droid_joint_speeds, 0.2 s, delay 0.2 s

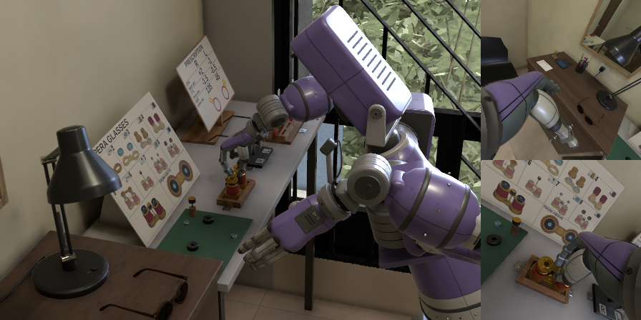R joints 121 87 -103 118 55 -57 57, 477 -390 76, 1 1 -100, 97 -24 1, 11, tips 16 33 125, 24 58 125, 6 59 125, -10 44 55. L joints 102 138 -36 133 123 -62 80, 296 363 382, 48 -57 -67, -62 -76 20, 96, tips 15 12 123, 21 -106 124, 4 -106 125, -13 -107 122. Torso joints 409. Base. Camera 162 1536 1169, 14 -87 -48, -99 -14 -2

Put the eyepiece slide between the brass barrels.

[-0.06, -0.01, -0.02, -0.02, -0.07, 0.06, 0.05, 1.00, 0.000, 0.000, 0.000, 0.000, 0.000, 0.000, 0.000, 0.000, 0.000, 0.000, 0.000, 0.000, 0.00, 0.00, 0.00, 0.00, 0.00, 0.00, 0.00, 0.00, 0.000, 0.000, 0.000, 0.000, 0.000, 0.000, 0.000, 0.000, 0.000, 0.000, 0.000, 0.000, 0.000, 0.000, 0.000, 0.00]
